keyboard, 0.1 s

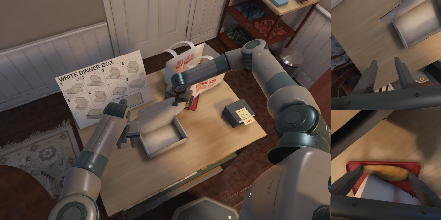R 122 1084 697, 10 97 22, -92 0 40, 118. L -128 900 357, 0 100 0, 99 0 10, 46. Base. Camera 1106, 3 86 51, 100 -4 0

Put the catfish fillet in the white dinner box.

R> a1 r3 s1 x6
